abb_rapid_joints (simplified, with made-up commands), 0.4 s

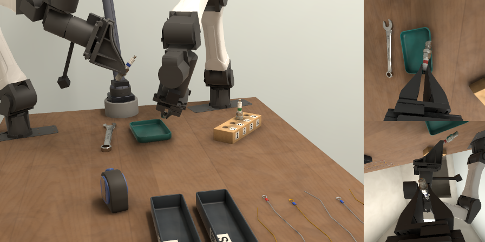R joints 33 -30 130 20 57 -20, 279 -62 997, 31 85 -43, -94 33 -3, 18. L joints 39 23 95 68 69 14, 245 55 862, -32 -21 -92, 36 88 -32, 10. Camera 1345 -323 1234, -88 34 -32, 37 93 -3
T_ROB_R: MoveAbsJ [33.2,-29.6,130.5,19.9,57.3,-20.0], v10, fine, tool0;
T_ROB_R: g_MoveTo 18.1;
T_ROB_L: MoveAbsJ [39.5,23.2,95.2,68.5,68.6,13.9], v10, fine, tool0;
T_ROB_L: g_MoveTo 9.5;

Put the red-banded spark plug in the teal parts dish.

T_ROB_R: g_MoveTo 8.1;
T_ROB_L: MoveAbsJ [42.1,37.1,81.8,76.3,64.1,19.7], v150, fine, tool0;
T_ROB_L: g_MoveTo 0.0;
